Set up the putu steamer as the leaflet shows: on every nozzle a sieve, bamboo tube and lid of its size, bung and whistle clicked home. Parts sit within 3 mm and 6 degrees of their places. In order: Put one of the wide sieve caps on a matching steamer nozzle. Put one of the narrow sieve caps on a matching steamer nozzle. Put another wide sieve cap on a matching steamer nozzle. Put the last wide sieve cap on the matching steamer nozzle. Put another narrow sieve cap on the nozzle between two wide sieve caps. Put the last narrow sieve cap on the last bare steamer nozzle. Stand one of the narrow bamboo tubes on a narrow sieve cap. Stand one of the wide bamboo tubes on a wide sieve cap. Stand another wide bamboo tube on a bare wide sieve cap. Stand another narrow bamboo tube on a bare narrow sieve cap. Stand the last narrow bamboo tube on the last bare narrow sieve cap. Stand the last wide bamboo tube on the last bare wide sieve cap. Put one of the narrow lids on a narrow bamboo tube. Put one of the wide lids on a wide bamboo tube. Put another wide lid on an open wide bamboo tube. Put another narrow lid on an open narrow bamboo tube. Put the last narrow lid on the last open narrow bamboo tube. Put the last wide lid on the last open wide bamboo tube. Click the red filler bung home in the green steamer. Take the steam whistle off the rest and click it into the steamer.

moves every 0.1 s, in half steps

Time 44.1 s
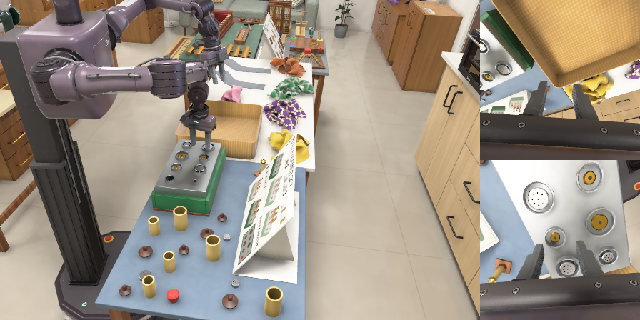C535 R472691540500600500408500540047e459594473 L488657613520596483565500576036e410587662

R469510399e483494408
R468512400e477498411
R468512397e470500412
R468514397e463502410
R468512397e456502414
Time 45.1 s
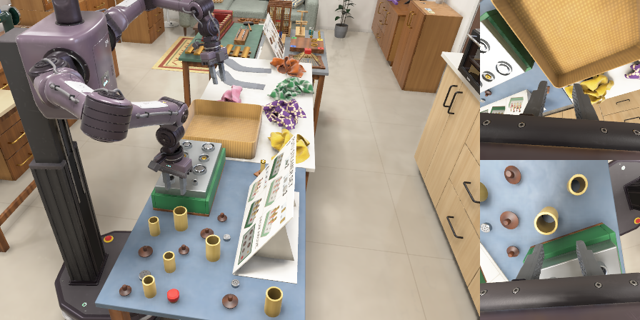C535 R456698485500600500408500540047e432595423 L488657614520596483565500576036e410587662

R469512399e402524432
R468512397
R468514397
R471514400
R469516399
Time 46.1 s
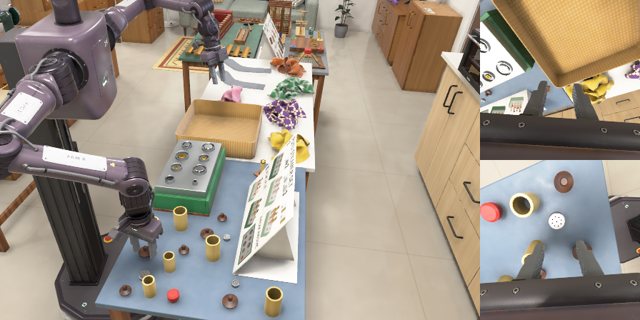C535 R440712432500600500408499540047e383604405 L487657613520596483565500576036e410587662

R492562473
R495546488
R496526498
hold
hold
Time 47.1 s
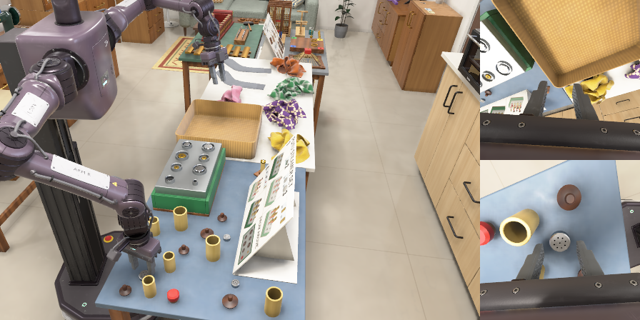C535 R439723428500600500408500540047e388604405 L488657613520596483565500576036e410587662

hold
R499498501
hold
hold
R499510499
R499522499
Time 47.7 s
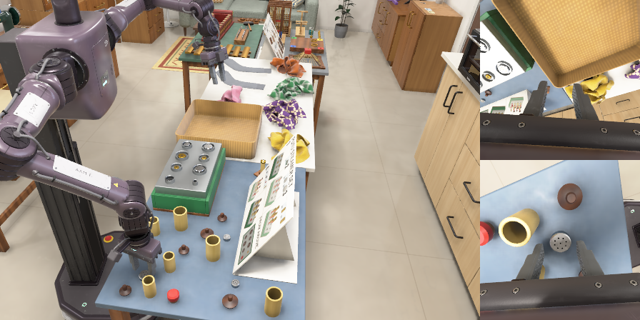C535 R440725428500600500408500540047e389604405 L488657613520596483565500576036e410587662

R497524500
R497518500
R499510501
R496504501
R497502500
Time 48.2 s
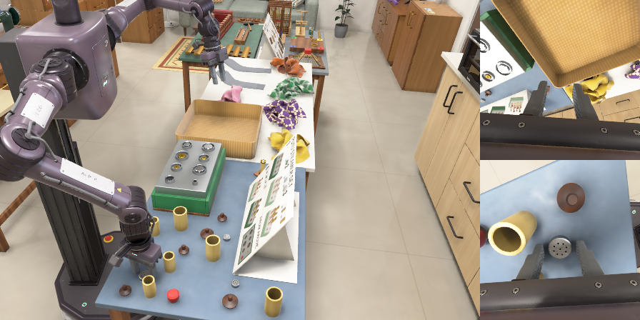C535 R440729428500600500408500540047e393605406 L488657613520596483565500576036e410587662

hold
hold
R499498501500500500484
hold
hold
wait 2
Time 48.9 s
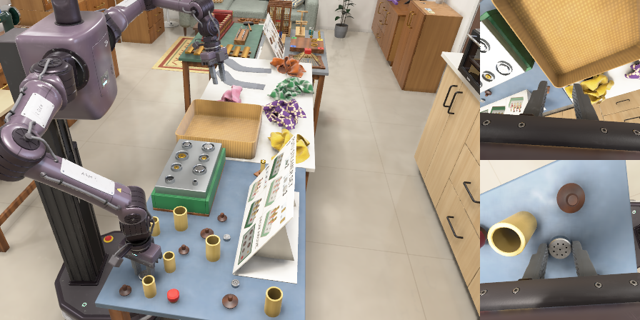C535 R440729428500600500408500540033e393605406 L488657613520596483565500576036e410587662

hold
R499494501
R499476501500498500500
R498452504500496500500
R499426514500494500500
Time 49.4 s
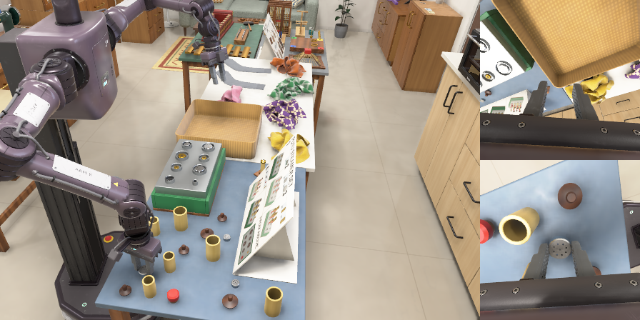C535 R440722429500600500408500538033e389604405 L488657613520597483565500576036e410587662

R501408528499490499500
R504410547500488500500
R507420566500488500500
R509438586500488500500
R511456597499488501500
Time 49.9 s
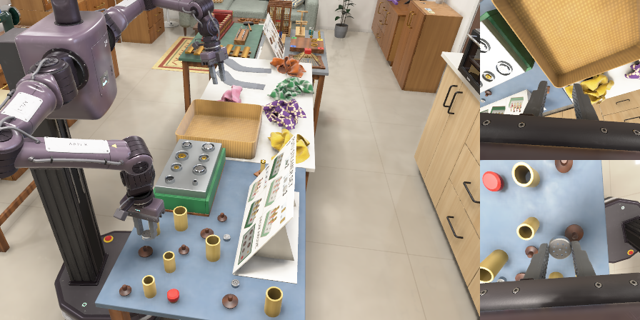C535 R442701446501600500404501528033e385603405 L488657613520596483565500576036e410587662

R510472606500488503500
R510482608501488501500
R509486610501488501500
R509486610500488500500
R512486610501488499500
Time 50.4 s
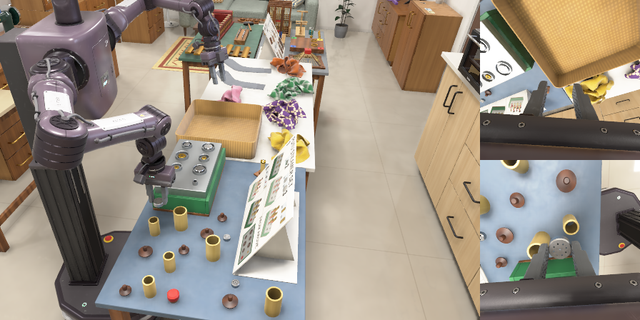C535 R446696476500600499401500516033e415602412 L488657613520597483565500576036e410587662

R512488610501488499500
R510488608501488501500e615486582
R510488608501488501500e607472595 Le504500499
R512488607501488499500e593470605
R512488607500488500500e580468608
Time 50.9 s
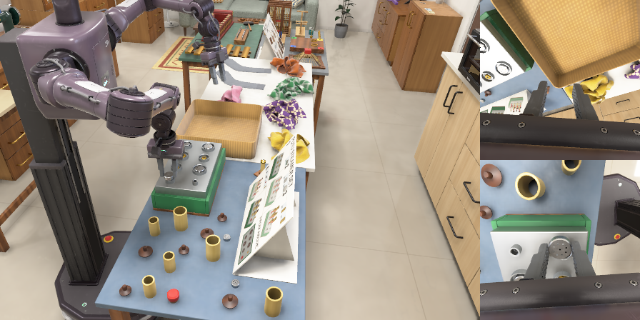C535 R449693506500600500400500505033e444597435 L488657614520596483565500576036e410587662

R512486607500486500500e565480610
R510486608501486499500e550494605
R509492607501488499500e540490609
R512494604501488499500e528478611
R510502596500490500500e519488600
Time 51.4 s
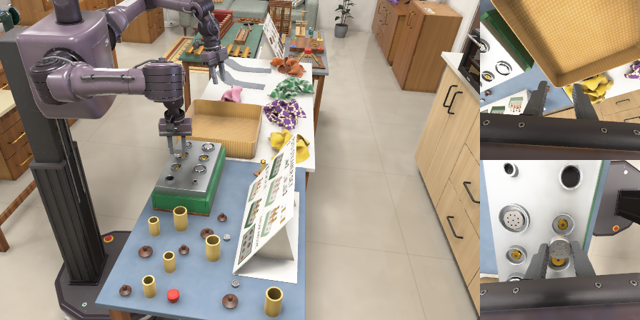C535 R453691536500600499400500493033e458592466 L488657614520596483565500576036e410587662

R508510581501490501500e510508584
R505516554
R503522527501496499500
R499514508
hold
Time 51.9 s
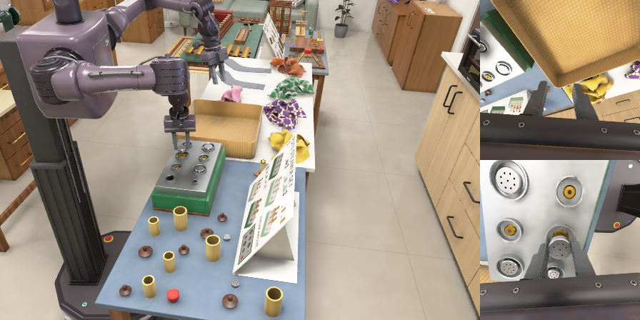C535 R454695547500600500401500489033e459595480 L488657613520596483565500576036e410587662

hold
hold
hold
hold
R497500497
R496500496
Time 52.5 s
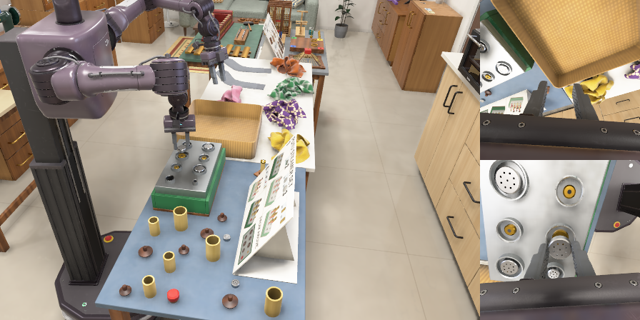C535 R454695547500600500401500489033e459595480 L488657614520596483565500576036e410587662

hold
hold
hold
R499510496
R499522496
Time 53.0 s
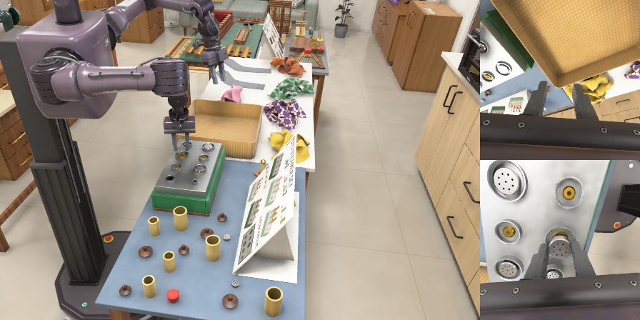C535 R454697546500600500401500489033e460595480 L488657614520596483565500576036e410587662

R497524497
R499518499
R499510499
R497506497
R497506497
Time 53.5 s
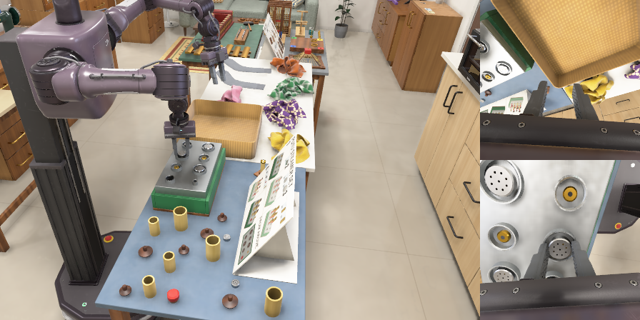C535 R454701546500600500401500489033e460598480 L488657614520596483565500576036e410587662

hold
hold
hold
R499498499500500500509
hold
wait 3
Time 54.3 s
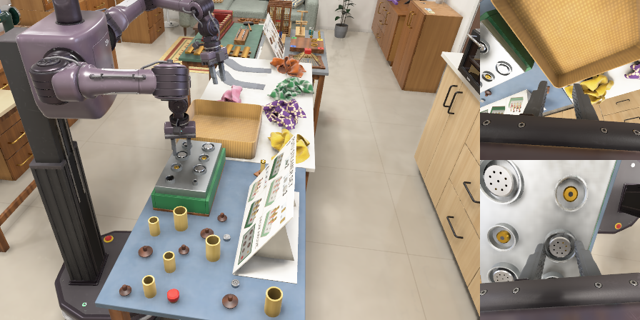C535 R454702546500600500401500489042e460599481 L488657614520596483565500576036e410587662

hold
R497488497500498500500
R499468493500496500500
R510456478500492500494
R524456452500486500500
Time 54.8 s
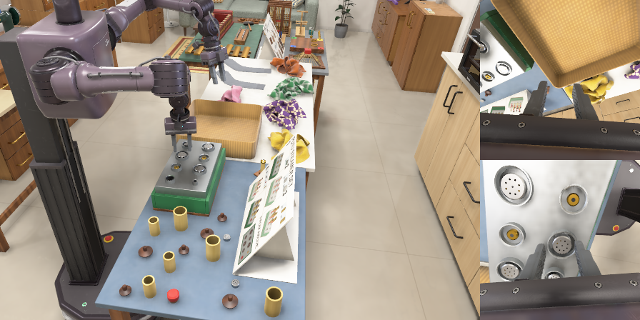C535 R456695543500600500401500484042e459595478 L488657614520596483565500576036e410587662

R536468429500480500500e490464434
R546486414500478500500e486472427
R550500408500478500500e483484430
R550510408500478500500e480490429
R548518409500478500500e480498438
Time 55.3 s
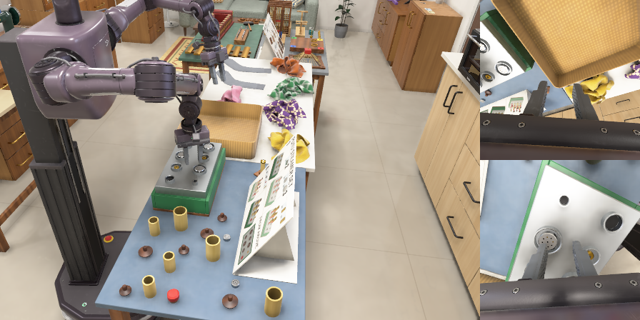C535 R469694519500600500407500464036e455589458 L488657613520596483565500576036e410587662

R548518409500478500500e478498442
R550518408500478500500e479498452
R550518408501478499500e479498458
R550518408500478497500e481504463
R550518408499478499500e481520461
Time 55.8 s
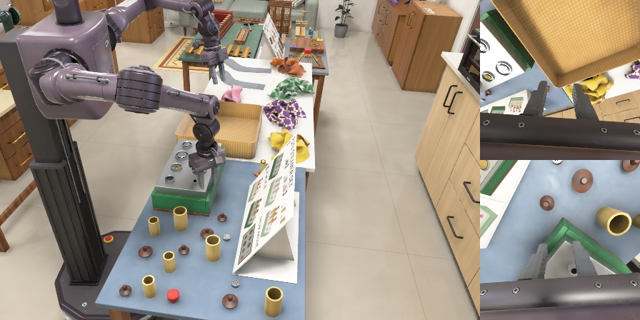C535 R484699494500600500417500445036e449588444 L488657614520596483565500576036e410587662

R548524409500478500500e485526468
R547530411500478500500e487532474
R545538415499478499500e493538483
R540552422499478499500e497548487
R534562438501478499500
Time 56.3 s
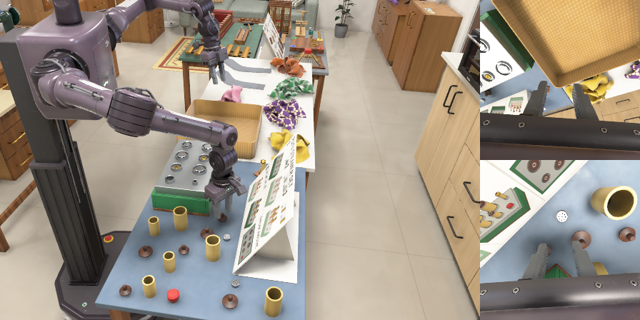C535 R496711472499600500430500429036e445598436 L488657613520596483565500576036e410587662

R521570457500480500500
R511562477499486499500
R505546490500490497500e504538510
R501526499e502532506
Re501516504
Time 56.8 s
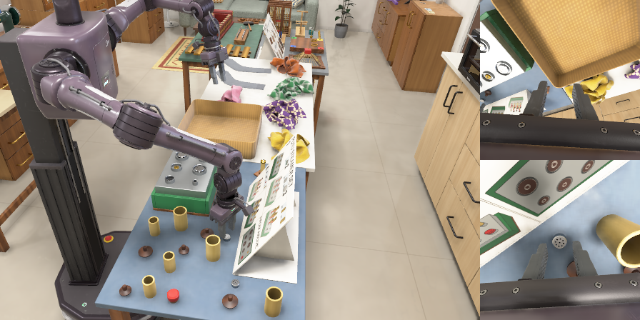C535 R499724467500600500438500422036e447607438 L488657613520596483565500576036e409587662

R497500500
hold
hold
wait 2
R499498501
hold
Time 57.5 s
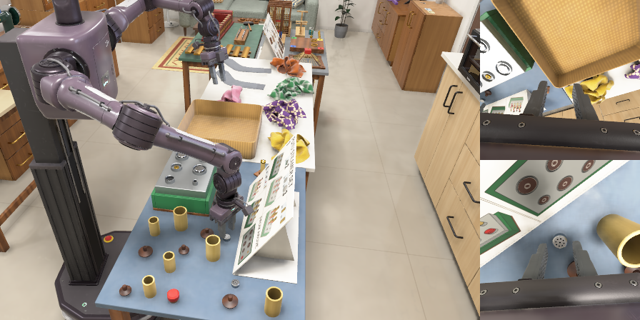C535 R499724467500600500438500422036e446608438 L488657613520596483565500576036e410587662

hold
hold
R499510499
R497520497
R497522497
R499518499
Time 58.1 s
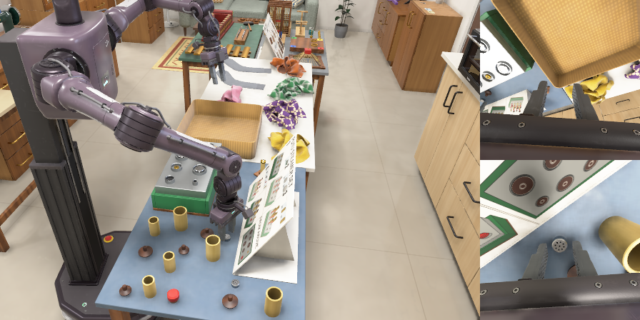C535 R499727467500600500437500422036e447610440 L488657613520596483565500576036e410587662

R497512500
R497504500
R499500499
R497500500500500500484
hold
hold
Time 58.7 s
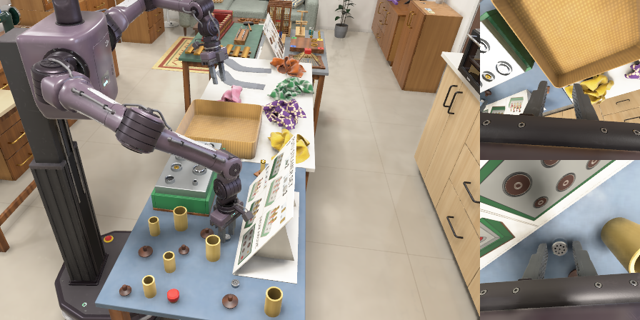C535 R499729467500600500437500422036e447611440 L488657613520596483565500576036e410587662

R499498499
hold
hold
R497496500
R497478500500498500500
R496456504
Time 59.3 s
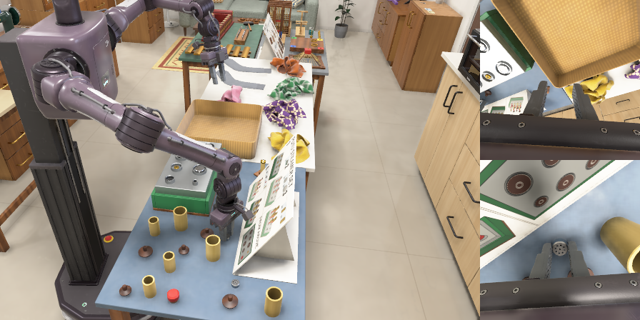C535 R499727467500600500438500422024e447610440 L488657613520596483565500576036e410587662

R493432519500496500500
R487418533500492500500
R481420554500492500500
R474434571499492501500
R472448583499492501500e519472528
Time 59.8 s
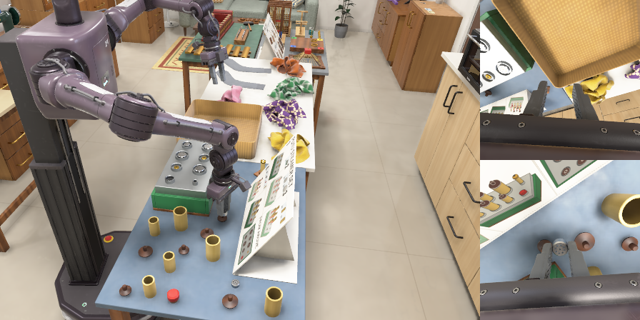C535 R495708479500600500443500418024e446600437 L488657613520596483565500576036e410587662

R470458590500492500500
R469466594501492501500
R469472594501490501500
R467474593500490500500
R466474594500492500500
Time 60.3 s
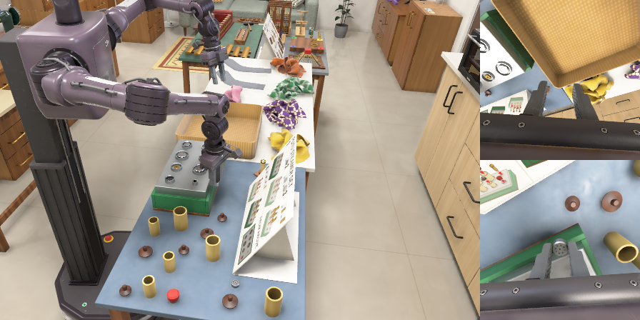C535 R487699505500600500450500413024e452597448 L488657614520596483565500576036e410587662

R467474596500492500500
R469476594500492500500e524492570
R469478594501492501500e521492572
R467482593501492501500e518496578
R471490585500492500500
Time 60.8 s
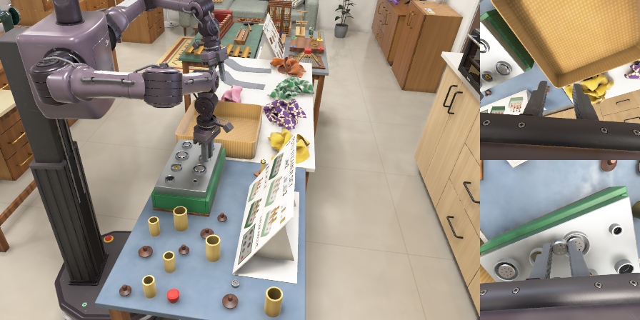C535 R479693531499600500457499410024e458595467 L488657614520596483565500576036e410587662

R476500572501494499500
R482512546501496499500
R490516522
R495512507
hold
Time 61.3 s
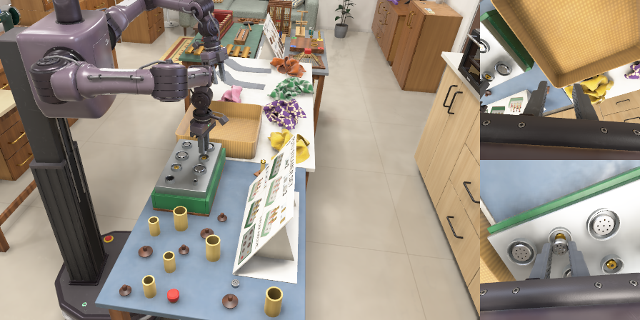C535 R476695543500600500460500408024e460597477 L488657614520596483565500576036e410586662

hold
hold
R499510499
R499522499
R497522497
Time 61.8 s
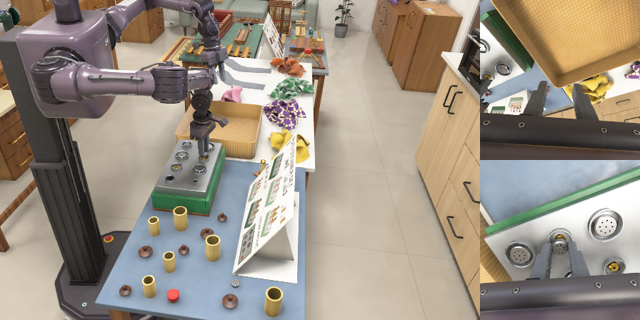C535 R475698543500600500460500408024e460599477 L488657614520596483565500576036e410586662

R500516497
R499512499
R496508498
R497504497
R497502497
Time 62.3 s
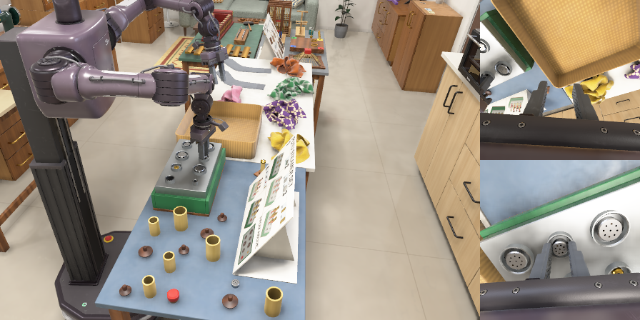C535 R475701543500600500460500408024e460601478 L488657614520596483565500576036e410586662

hold
R499500499
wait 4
R497498497
hold
hold
R497498497500500500510
R497498497500500500509
hold
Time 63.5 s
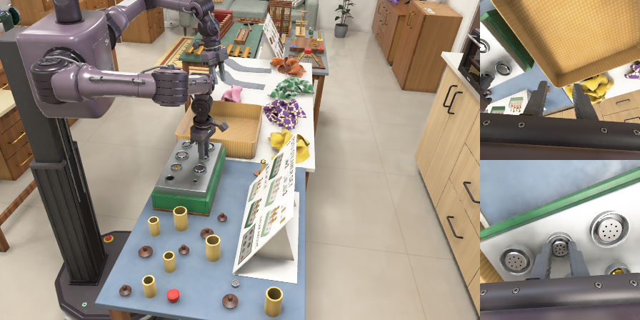C535 R475702543500600500460500408024e460601478 L488657614520596483565500576036e410586662

hold
hold
hold
R497496497500498500500
R499482490500496500500
